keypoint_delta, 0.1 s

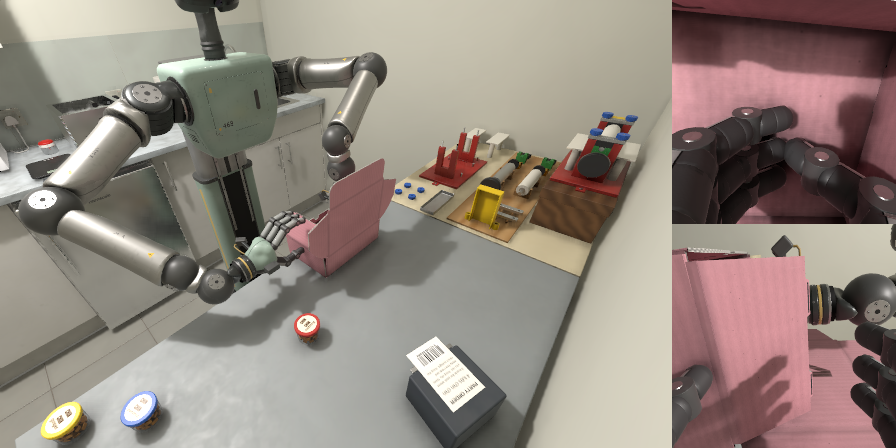R -123 488 616, 69 -1 73, 0 -100 -1, 94, tips 0 -58 145, 23 54 146, 0 54 146, -23 54 147. L 10 595 753, 5 100 4, 68 -6 73, 0, tips 0 9 142, 23 -4 144, 0 -5 144, -23 -4 144. Base. Camera 613, -2 59 80, 100 4 0

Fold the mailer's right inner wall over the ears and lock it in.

R502511500501488500499507499t500505501i500495500m500495500r500495500 L500509500499500500499500500t500497499i500499501m500500501r500499501 B500500500
